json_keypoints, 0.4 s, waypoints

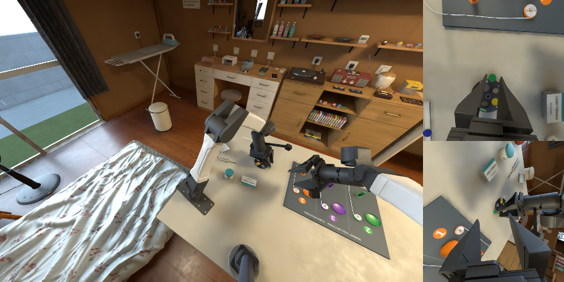R 348 -3 129, 10 72 -69, 10 68 72, 60. L 435 106 36, 4 -40 -92, -100 -4 -3, 27. Camera -99 53 647, 53 46 -71, 66 -75 0
{"right": {"points": [335.6, -89.3, 212.1, 343.5, -31.0, 100.0, 351.7, 24.0, 158.0]}, "left": {"points": [430.1, 153.5, 145.5, 411.5, 105.0, 34.9, 458.1, 106.7, 36.2]}}

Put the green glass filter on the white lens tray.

{"right": {"points": [334.8, -90.9, 211.7, 341.3, -33.1, 99.3, 349.9, 22.2, 157.0]}, "left": {"points": [430.8, 151.0, 144.4, 410.3, 103.2, 33.4, 460.0, 104.5, 34.8]}}
